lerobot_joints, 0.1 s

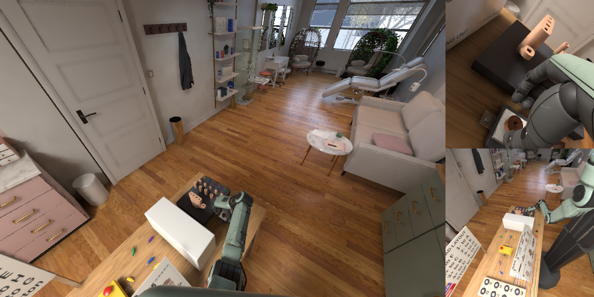R joints 103 24 62 36 -75 -78, 75 -571 893, 0 0 -100, 86 -52 0, 46, tips 17 20 149, 30 85 150, 9 86 150, -14 49 80. Torso joints 827. Base. Head -86 40. Camera 34 -85 1817, 5 -76 -64, -100 -7 0
{"j1.pos": 102.8, "j2.pos": 24.0, "j3.pos": 61.6, "j4.pos": 36.1, "j5.pos": -75.3, "j6.pos": -78.0, "grip.pos": 40, "thumb_x.pos": 17.0, "thumb_y.pos": 20.0, "thumb_z.pos": 149.2, "index_x.pos": 30.5, "index_y.pos": 85.1, "index_z.pos": 150.5, "middle_x.pos": 8.6, "middle_y.pos": 86.0, "middle_z.pos": 150.2, "ring_x.pos": -13.6, "ring_y.pos": 48.8, "ring_z.pos": 79.5, "t1.pos": 827.4, "forward.pos": 0.0, "left.pos": 0.0, "turn_left.pos": 0.0, "pan.pos": -86.0, "tilt.pos": 40.1}

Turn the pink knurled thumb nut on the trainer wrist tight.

{"j1.pos": 101.3, "j2.pos": 23.0, "j3.pos": 62.8, "j4.pos": 35.8, "j5.pos": -74.8, "j6.pos": -76.3, "grip.pos": 34, "thumb_x.pos": 24.0, "thumb_y.pos": 27.8, "thumb_z.pos": 148.2, "index_x.pos": 30.9, "index_y.pos": 85.4, "index_z.pos": 150.5, "middle_x.pos": 8.2, "middle_y.pos": 85.8, "middle_z.pos": 150.0, "ring_x.pos": -13.7, "ring_y.pos": 49.0, "ring_z.pos": 79.1, "t1.pos": 827.5, "forward.pos": 0.0, "left.pos": 0.0, "turn_left.pos": 0.0, "pan.pos": -85.9, "tilt.pos": 40.2}
